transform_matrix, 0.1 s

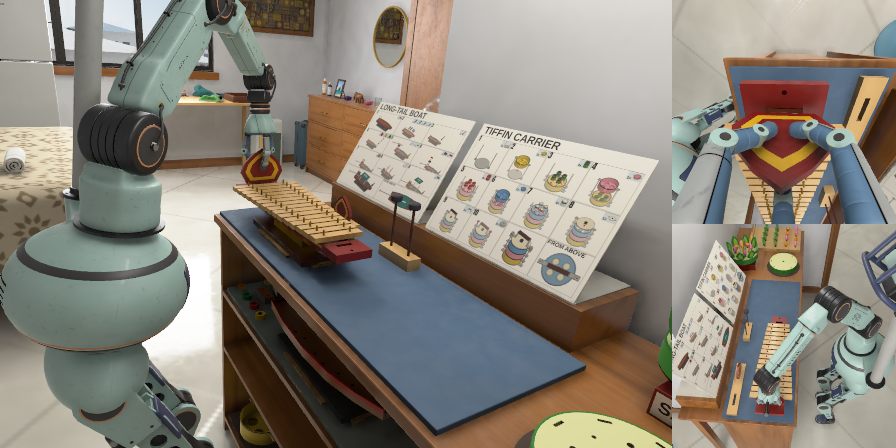R 392 347 164, 0 -12 -99, 87 -48 6, 15, tips 0 -17 145, 14 7 145, -12 5 147. Base. Camera -130 -968 501, 49 80 -34, 87 -50 7
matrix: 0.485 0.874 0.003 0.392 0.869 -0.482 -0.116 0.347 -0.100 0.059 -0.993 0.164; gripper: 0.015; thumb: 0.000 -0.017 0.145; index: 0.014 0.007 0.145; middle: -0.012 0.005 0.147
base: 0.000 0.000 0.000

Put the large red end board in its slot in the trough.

matrix: 0.485 0.874 0.004 0.392 0.869 -0.482 -0.115 0.347 -0.099 0.060 -0.993 0.160; gripper: 0.000; thumb: 0.000 -0.014 0.144; index: 0.008 0.008 0.142; middle: 0.000 -0.002 0.141
